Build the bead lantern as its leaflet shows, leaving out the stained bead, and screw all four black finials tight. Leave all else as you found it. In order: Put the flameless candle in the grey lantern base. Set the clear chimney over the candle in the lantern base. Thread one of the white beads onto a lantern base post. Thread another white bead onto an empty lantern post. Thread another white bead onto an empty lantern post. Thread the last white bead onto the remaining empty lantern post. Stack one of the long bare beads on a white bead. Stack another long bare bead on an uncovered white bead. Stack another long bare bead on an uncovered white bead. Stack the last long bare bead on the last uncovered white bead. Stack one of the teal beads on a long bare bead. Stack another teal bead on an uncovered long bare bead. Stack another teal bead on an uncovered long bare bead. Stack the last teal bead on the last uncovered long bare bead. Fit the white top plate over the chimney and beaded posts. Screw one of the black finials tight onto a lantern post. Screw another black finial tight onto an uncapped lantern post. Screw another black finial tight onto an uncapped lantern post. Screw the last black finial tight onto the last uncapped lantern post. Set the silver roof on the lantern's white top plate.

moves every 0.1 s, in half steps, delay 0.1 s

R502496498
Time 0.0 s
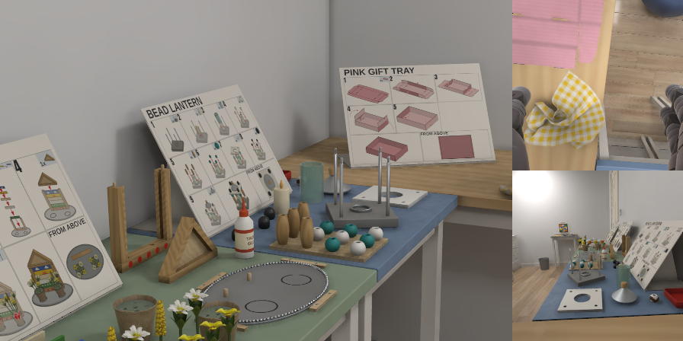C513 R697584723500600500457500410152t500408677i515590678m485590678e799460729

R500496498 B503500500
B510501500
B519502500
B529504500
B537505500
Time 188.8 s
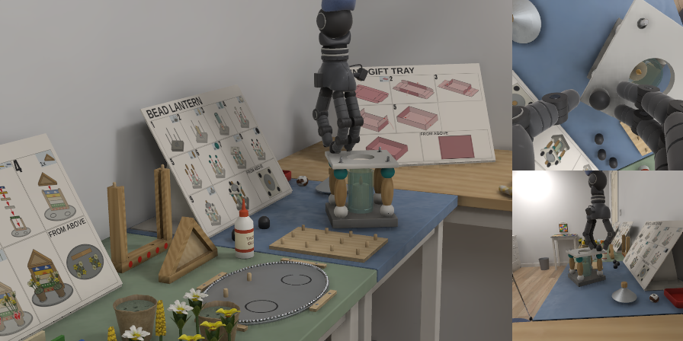C513 R540591720501600500553499415042t500467676i515531678m485532678e638456732

R500494496500398502500
R500496496500400502500
R500496496500400500500
R502498496500400500500
R502496496500398500500
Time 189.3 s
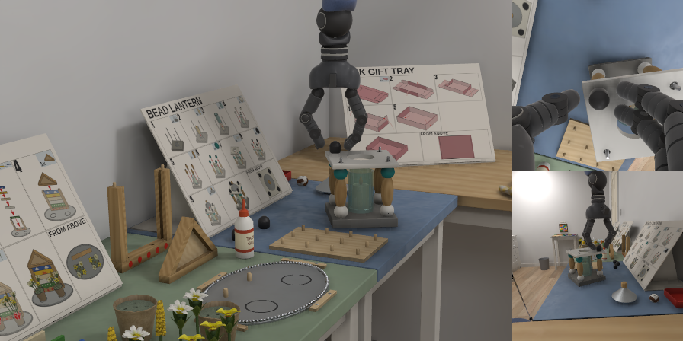C513 R539590719500600500600500493042t500467676i515531678m485532678e634446724

R502496496498398502500
R502496496498400502500
R504496496500400502500
R504496496500400500500
R504496494500398500500
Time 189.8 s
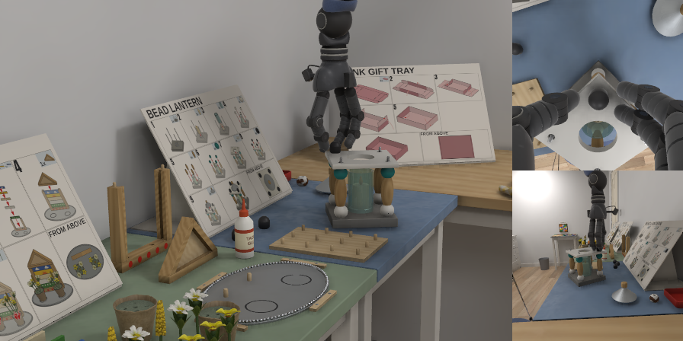C513 R539591719500600500566500576042t500467676i515531678m485532678e630437717

R504500496500398500500
R504504496500398502500
R504502498498422502500e476486476
R504498498500462500500
R502498498500490500500
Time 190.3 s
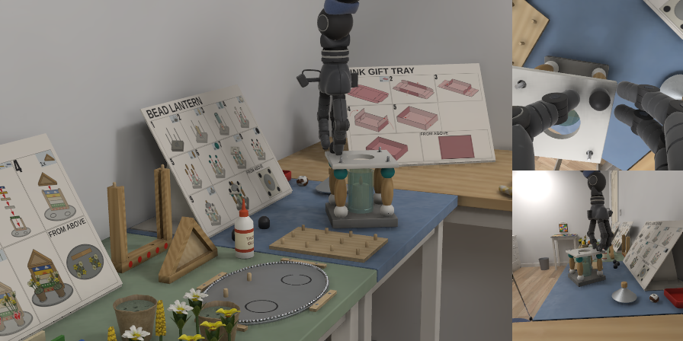C513 R540592718500600500480500598042t500467676i515531678m485532678e623429707

hold
hold
Rt500504500i500496500m500495500
hold
Rt500504500
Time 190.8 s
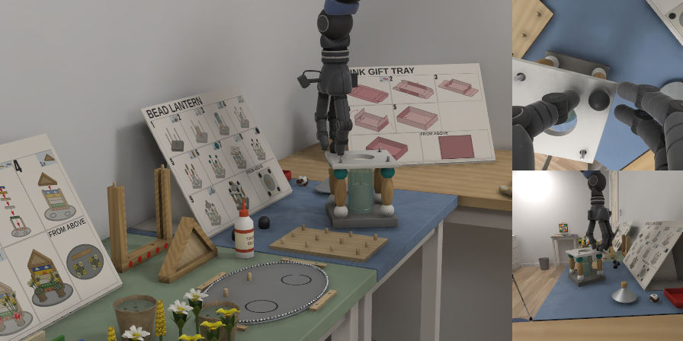C513 R539592718500600500479500598038t500469676i515530678m485530678e623429707

R502496498t500504500i500496500m500495500
Rt500504500i500496500m500496500
Rt500504500m500496500
Rt500504500i500496500m500495500
Rt500504500i500496500
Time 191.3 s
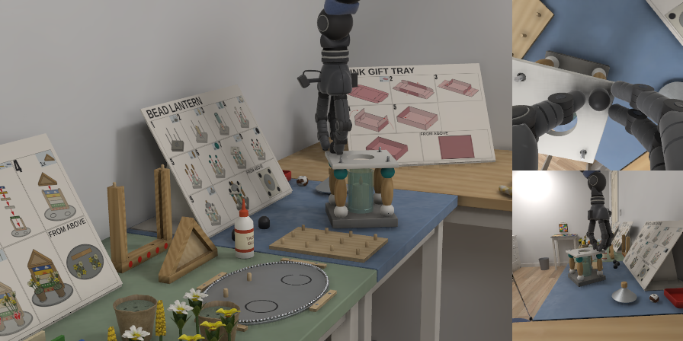C513 R539592718500600500479500598027t500475676i515524678m485524678e623429707

Rt500504500m500496500
Rt500504500i500496500m500495500
Rt500501500i500496500
Rt500499500m500495500
Ri500496501m500501500
Ri500496501
Rt500501500i500501500m500498499
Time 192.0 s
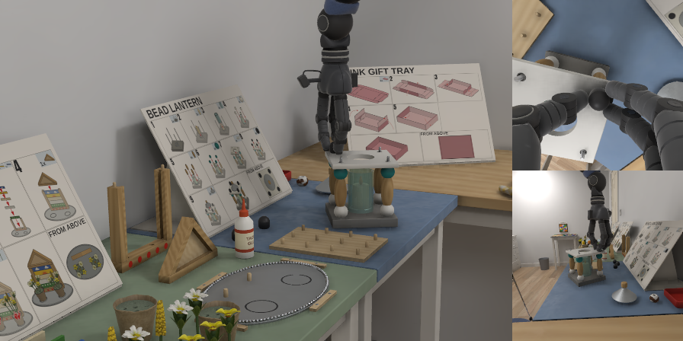C513 R539592718500600500479500598018t500477677i515518678m485518678e623429707

Rt500510497i500494497m500491497
Rt500516494i500490495m500486495
Rt500513495m500488496
R502496498500522500500t500514494i500489496m500487496
R500494498500562500500t500517493i500488495m500485495
R498494500500592500500i500487495m500485494
R498496500502602502500t500521491i500485494m500482493
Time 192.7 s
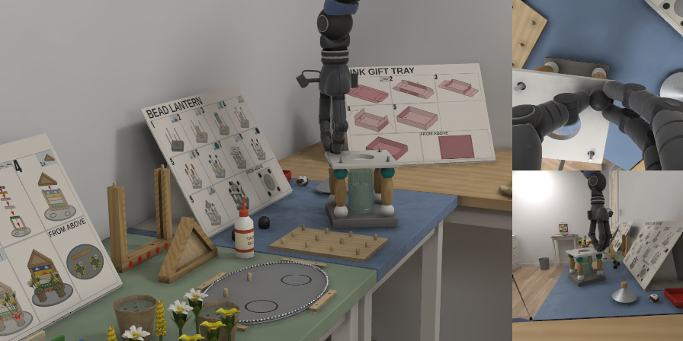C513 R539592718501600500499500600013t500480676i515516677m485516678e624431709

R498496500502602500500t500523489i500483493m500481492
R498494500500602500500t500525488i500482492m500479491
R498494502500602500500
R500494502502602500500i500483493
R500494502502602500500
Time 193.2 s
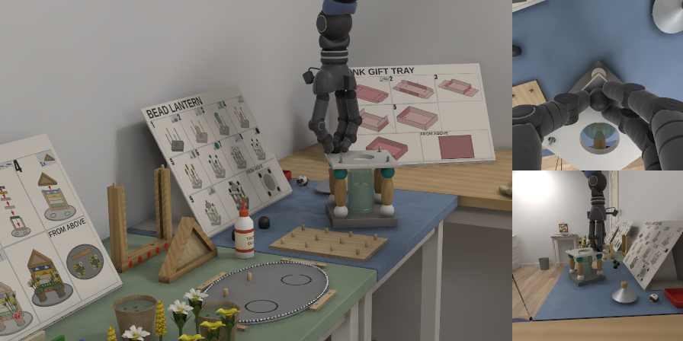C513 R539592719500600499580500560012t500481676i515515677m485516678e630440719

R500494502502602500500
R502494502500602500500
R502494500500604500500
R504494500502604500500
R504496500502602500500
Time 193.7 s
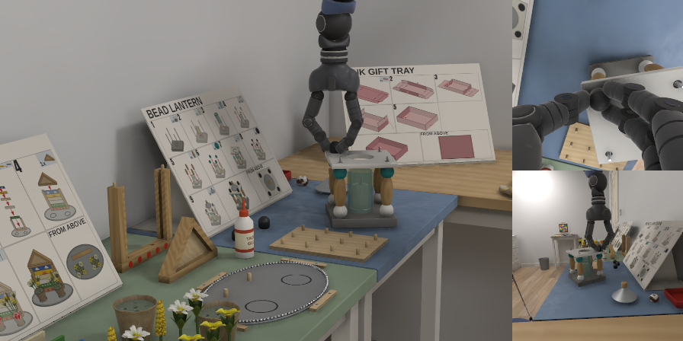C513 R539592719500600499595500470012t500481676i515515677m485516678e635450727

R504498500502602500500
R504498498500602500500
R504500498500602500500
R504502498500600500500e502534518
R504502496500592498500
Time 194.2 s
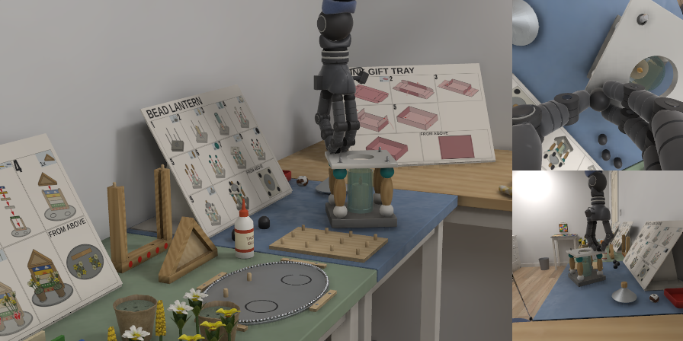C513 R539592720500600500533500405012t500481676i515515677m485516678e639460734

R504502496500580498500
R504502496502574500500
R504502496502572500500
R504502496500572500500
R504502494500572500500
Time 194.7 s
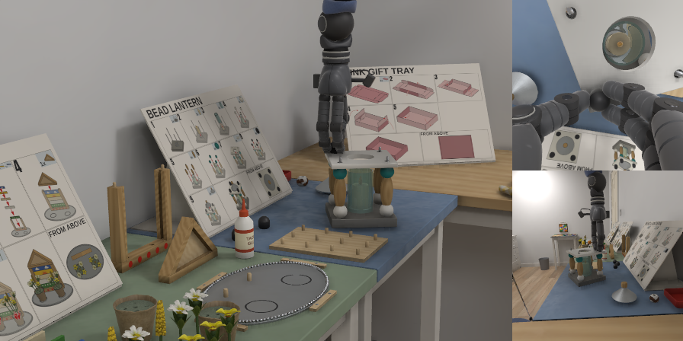C513 R540592720500600500460500409012t500481676i515515677m485516678e641466737

R504502494500572498500
R502500494500572498500
R502500496500554500500i500487495m500477490
R500498498500526500500
R500496498i500490495
